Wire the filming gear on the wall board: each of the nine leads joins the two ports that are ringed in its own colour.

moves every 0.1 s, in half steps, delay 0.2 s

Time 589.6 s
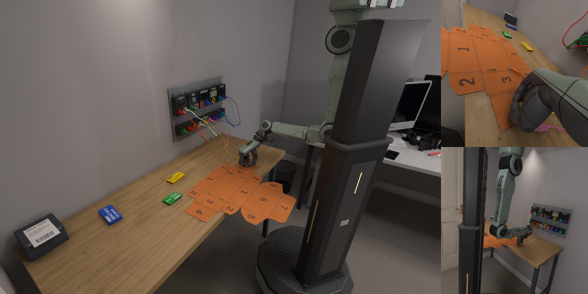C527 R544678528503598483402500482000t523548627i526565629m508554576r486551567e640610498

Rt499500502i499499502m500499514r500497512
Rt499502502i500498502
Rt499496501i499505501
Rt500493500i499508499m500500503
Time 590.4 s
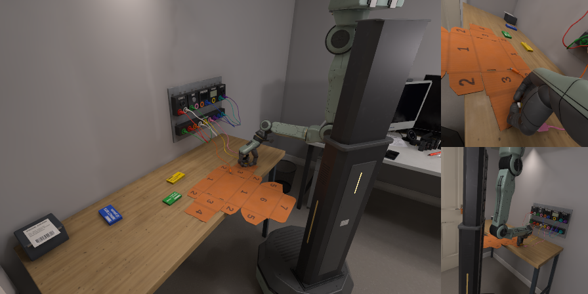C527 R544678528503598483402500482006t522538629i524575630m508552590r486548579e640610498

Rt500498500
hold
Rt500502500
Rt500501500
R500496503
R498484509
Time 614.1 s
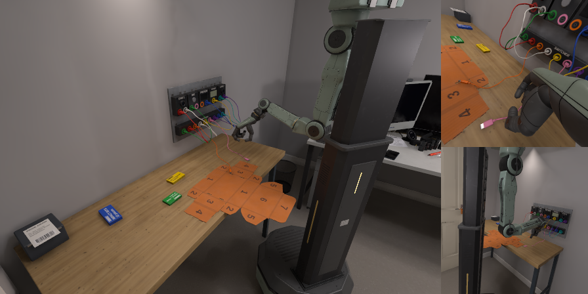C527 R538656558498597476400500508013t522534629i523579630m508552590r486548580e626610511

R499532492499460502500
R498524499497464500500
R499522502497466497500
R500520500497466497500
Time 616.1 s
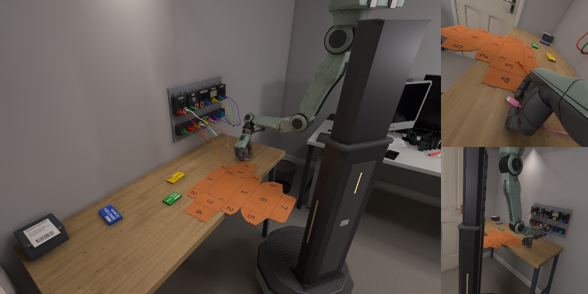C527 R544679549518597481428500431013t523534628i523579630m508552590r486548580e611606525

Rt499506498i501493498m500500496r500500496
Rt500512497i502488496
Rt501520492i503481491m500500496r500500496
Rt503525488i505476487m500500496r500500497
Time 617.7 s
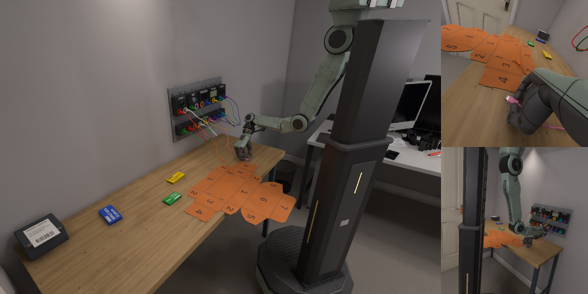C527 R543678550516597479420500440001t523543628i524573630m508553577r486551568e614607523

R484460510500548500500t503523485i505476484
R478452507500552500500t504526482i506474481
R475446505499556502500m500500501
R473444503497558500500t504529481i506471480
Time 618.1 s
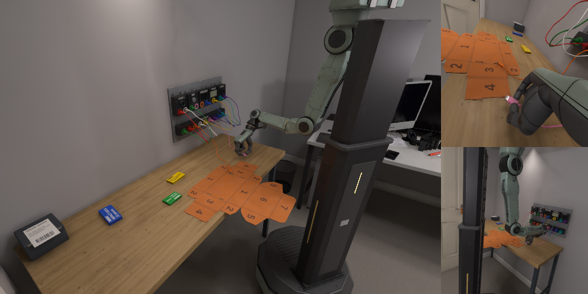C527 R540669553508596475404501471002t523542628i524572630m508554575r486552567e621609516

R472444502497558500500
R470444504499558502500
R470444504499558502500
R472446502499556502500
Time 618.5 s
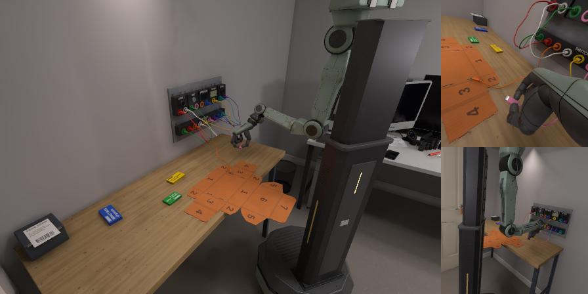C527 R533657553496596473401500515002t522542629i524572631m508554576r486552567e627610508

R475448502499554502500
R473448503499552502500
R470448504499552502500
R466450505497554503500
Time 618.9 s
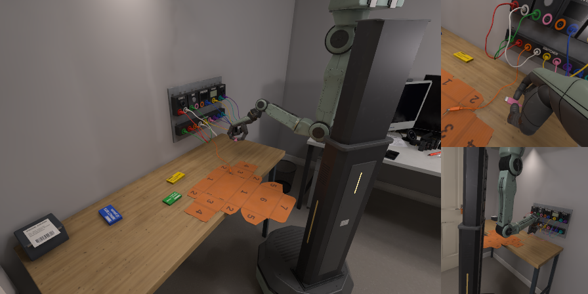C527 R526644554484596476416500555001t521543628i525572631m508554576r486552567e630610505

R465448507496556505500
R464446508496556505500
R461444508496556505500
R457444510498558506500
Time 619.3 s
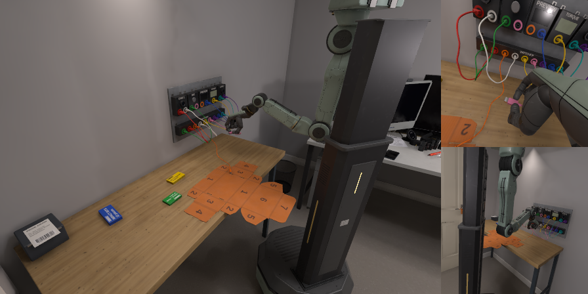C527 R519633556473595483446500584001t521543628i525572631m508554576r486552567e625610507

R455446512498558506500
R455446512498558506500
R457444510499558507500
R457444510500558506500
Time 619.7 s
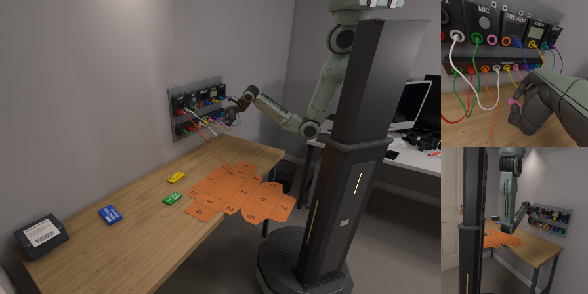C527 R509620559463593495487500599001t520543628i525572631m508554576r486552567e609608511

R455444512500558506500
R452452516502554504500
R444466525503550503500
R441480534502542501500t508528481i506471478
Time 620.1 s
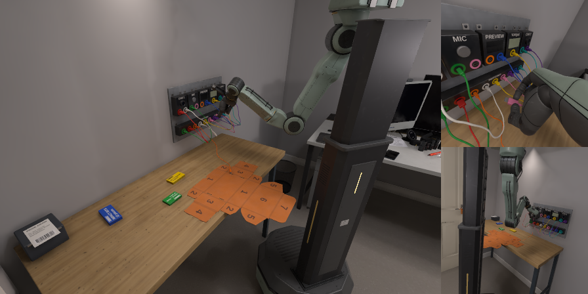C527 R499607562460591513531501595001t520543628i525572631m508554576r486552567e586600512

R444494537502532501500
R450502536500524500500
R458504530499518502500
R473502522499512502500
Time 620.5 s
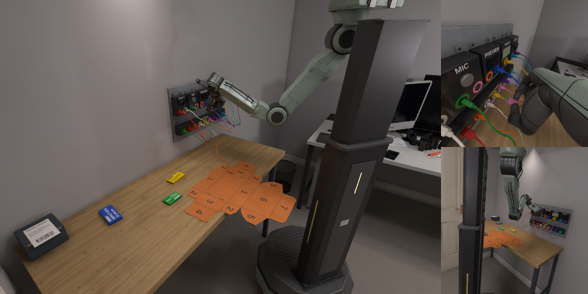C527 R486604569465590526558499581001t522542629i525572631m508554576r486552567e568588515

R489502509
Rt505528482i506473480
Rt505524485i505476483m500500498r500501499
Rt504520488i504479486m500501497r500501498
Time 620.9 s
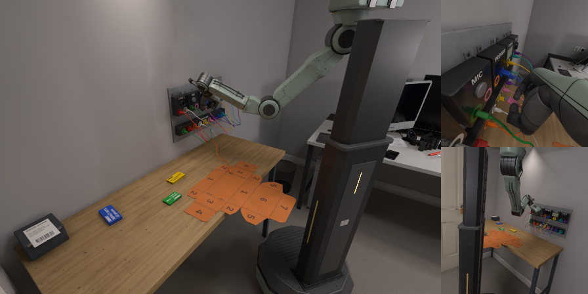C527 R481605573467590528564500577002t523542629i525572631m508554576r486552567e564584517

Rt504516491i504483490r500501498
Rt502514493i503485492m500500499r500500499
Ri499485491m500500501r500500501
hold
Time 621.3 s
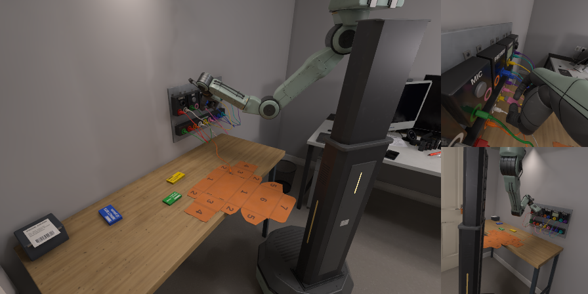C527 R481605573466590528564500577002t524542629i532570631m508555573r486552565e564584517

hold
Rt502516491i502487493m500499502
hold
hold
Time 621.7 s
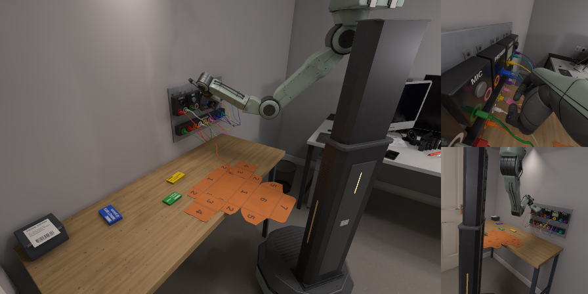C527 R482605573466590528564500577003t525541630i524570630m508555574r486553566e564584517

hold
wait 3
R492496509490492499500
R484492515479486500500
R483488517474484499500t502518489i503487493r500499501
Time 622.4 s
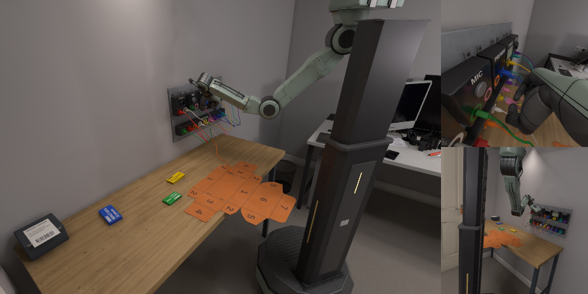C527 R481605573466590526563501578002t525541630i524570630m508554576r486553566e564584518

R484490518474484499500t501518489
R484490518473484498500t501521486i503484491
R484490515476484497500t502524485i503481489
R487492512486490498500t503526483i502478486
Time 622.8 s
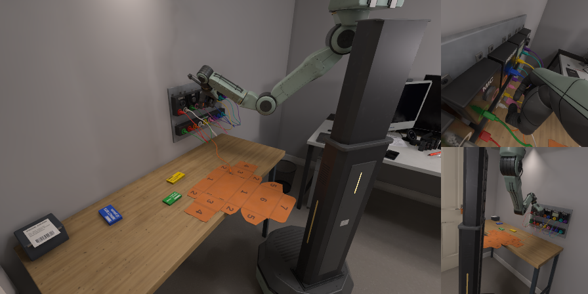C527 R477603576465594505554516583002t525541630i526570630m508554576r486552567e560579525

R489498509t503521487i500480487m500501499r500501499
Rt504518489i503484489
Rt502515491i503486491
hold
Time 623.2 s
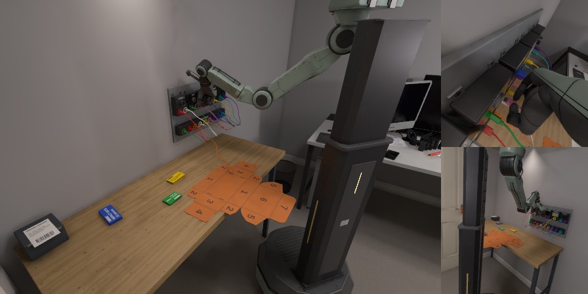C527 R474602578467594494549523584002t524542629i524571632m508554575r486552567e558575529

Rt500509496i497492496m500499500r500499501
Rt501512495i501488494m500499501
Rt499496504i499501504m499498515r500496513
R500500500t499500504i499499503
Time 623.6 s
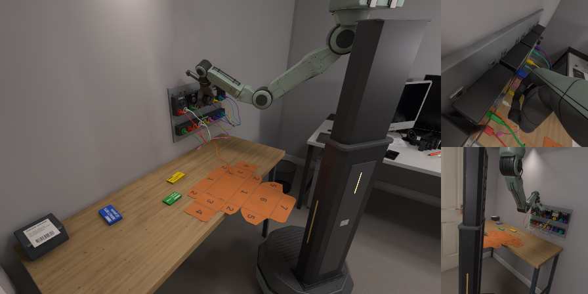C527 R475602578466594494549523584000t523550625i526564627m508554575r486552567e558575529

Rt500499501i500499500
Rt502514493i503487492m500501500r500500501
Rm501500496r500500496
Rt502509496i502492496
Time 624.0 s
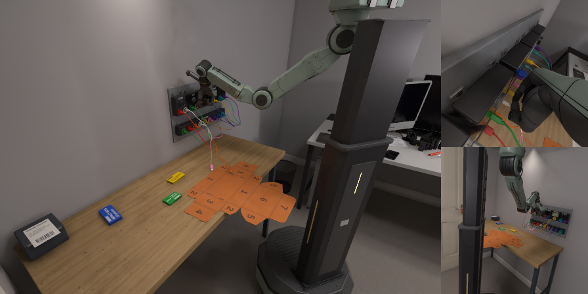C527 R474602578466594494549523584000t522548628i525564630m508552589r486548579e558575529

Rt501504498i501496498m500500496r500500496
R499500502t501500500i500499500m500500496r500500497
R497500503m500500496r500501497
Rm500500497r500501497
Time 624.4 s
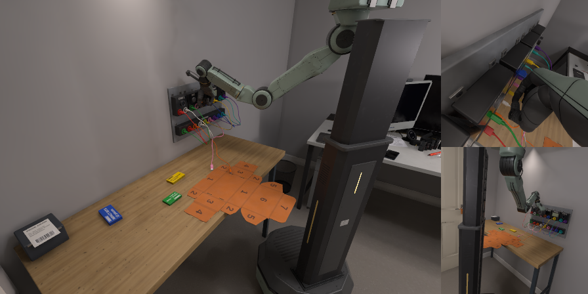C527 R474602578466594494549523584000t522549628i526564630m508553584r486548574e558575529

Rt500501499r500502499
Rt500501499i501499499m500500501r500501500
R509496492505498497500t500499499i500501499r500500502
R523488483516496490500t500493501i499508500m500500503r500499504
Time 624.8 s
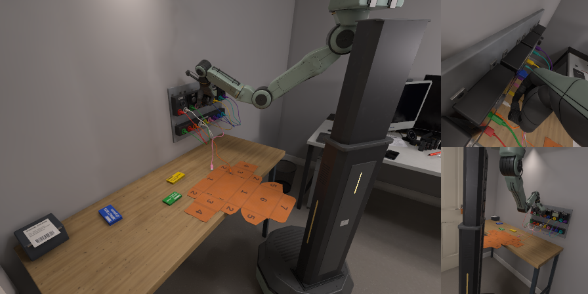C527 R474602578466594494549523584000t522548628i525564631m508553580r486550572e557575529

R536484468523492488500t500487501i498514500m500500507r500499506
R547484458529488488500t500486502i498514501m500500503r500499506
R552492450523480491500t500491500i499509500m500500503
R554502441511472499500m500500503
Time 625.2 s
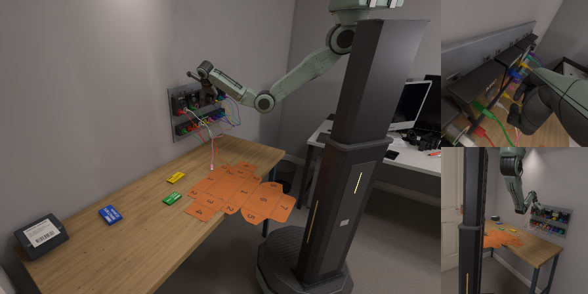C527 R482599573473596508545505589008t522537629i524576631m508552586r486549578e562582521

R557508438505466504500r500500501
R559514432503460505500t500501500i500499500
R559520426500456506500
R552532428500450503500
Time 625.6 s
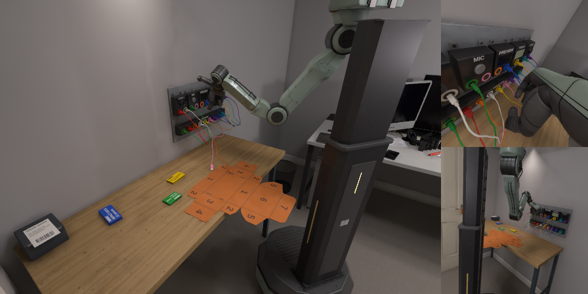C527 R494600559469595507520499598014t522533629i523580630m508552589r486548580e579596513

R539544433500444500500
R526558443500442497500
R514568451498442496500
R509572453500444494500
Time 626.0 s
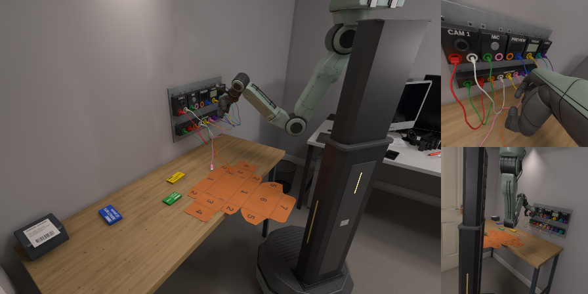C527 R503610544469595495480499598012t522534629i523579631m508552589r486549580e601606509

R508572454501444496500
R508572454501442496500
R508572454501442496500
R504574459503444497500
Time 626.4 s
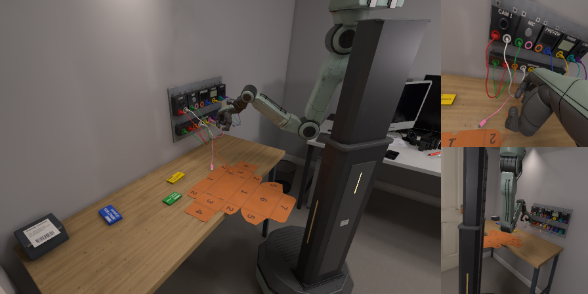C527 R505625533478596484440500580012t522534629i523579631m508552589r486549580e616609507

R497576463503446497500
R487578473503448497500
R478578483504450498500
R470580492506452500500
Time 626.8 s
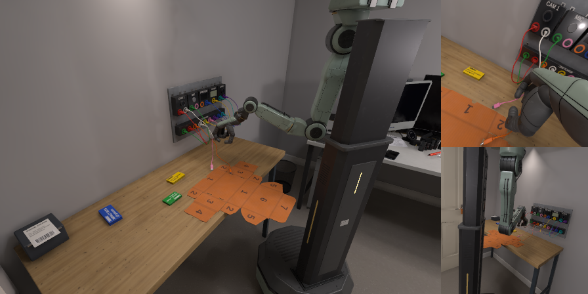C527 R505642525489597480412500548012t522534629i523579631m508552589r486549580e621610507

R465580501506454500500
R464576508504458498500
R463568515503462500500
R463556524502468501500
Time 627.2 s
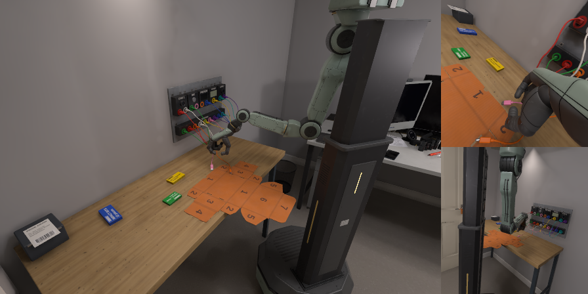C527 R499659524498598482401501515012t522534629i523579631m508552589r486549580e613609510

R465544531502474501500
R470534532502480501500
R475526526500484500500
R486514517
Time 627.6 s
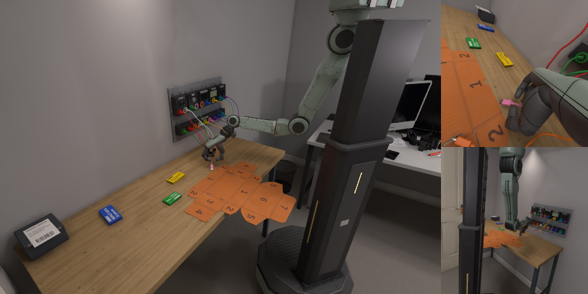C527 R492670529501599483400500493012t522534629i523579631m508552589r486549580e601605516

R495504506
hold
hold
hold
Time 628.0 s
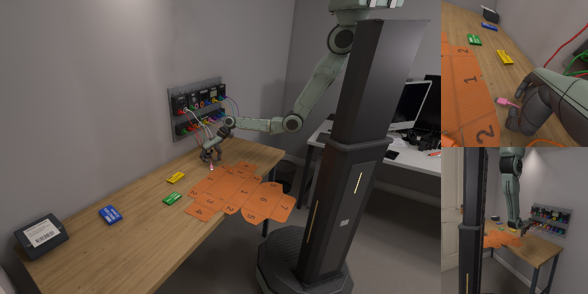C527 R490672532502598483401500490012t522534629i523579631m508552589r486549580e597604518

R501506487502498501500
R501514474504496501500
R502520473504498501500
R501522480504500501500
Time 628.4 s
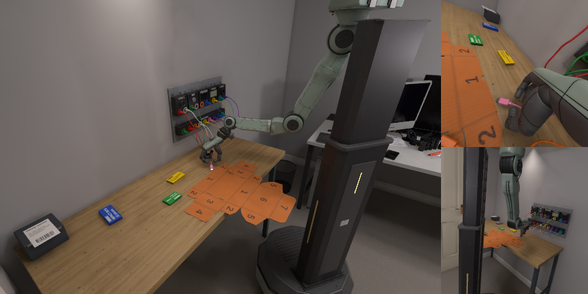C527 R490673529502599484401500488012t522534629i523579631m508552589r486549580e598604517

R501522490
R500518497
R500512500
hold
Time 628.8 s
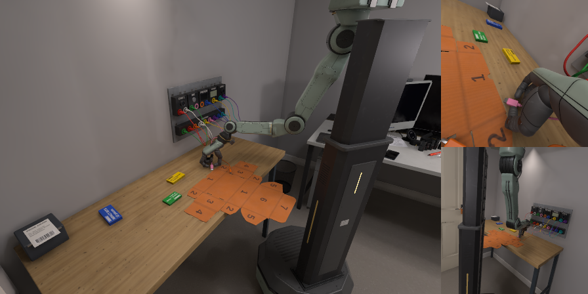C527 R490678526501599486401500488012t522534629i523579631m508552589r486549580e598604516

hold
hold
R500496503
R500494503
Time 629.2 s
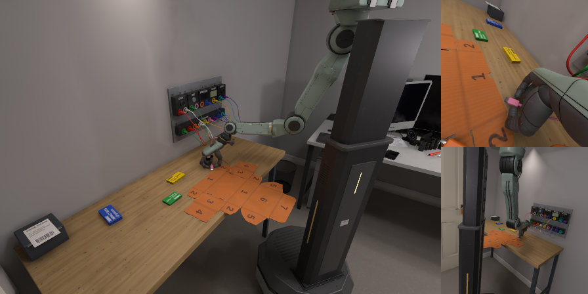C527 R490678526501599486401500488012t522534629i523579631m508552589r486549580e598604516

hold
R500498500
hold
hold
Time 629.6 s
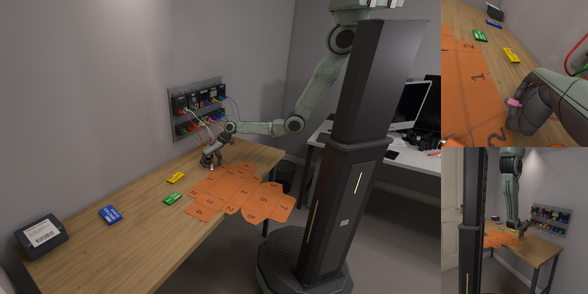C527 R490677526501599486401500488012t522534629i523579631m508552589r486549580e598604516

hold
Rt500501500i500498500
Rt500504500i500495500
hold
Rt500504500i501495500
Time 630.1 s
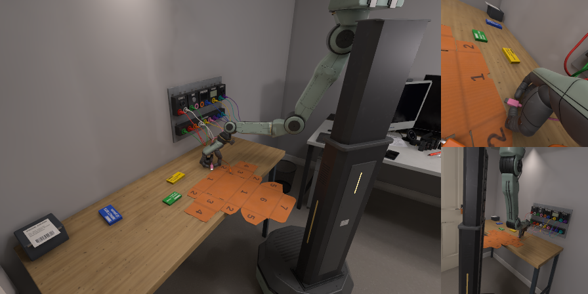C527 R490677526501599486401500488010t522535629i523577631m508552589r486549580e598604516

Ri501495500
Ri501495500
Rt500497500i500499500
Rt501510495i502489494m500500498r500500498
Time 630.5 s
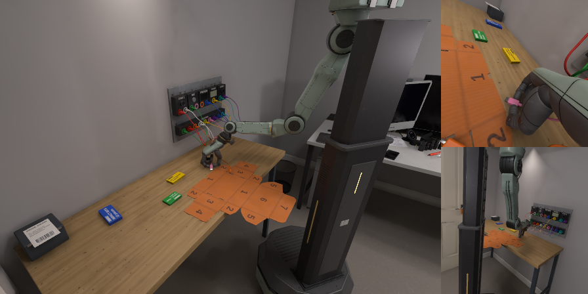C527 R490677526501599486401500488004t522538629i524571631m508552589r486549580e598604516

Rt503523488i504479487m500500496r500500496
Rt504531482i506473481
Rm500500496r500500496
Ri506473481m500500496r500500497
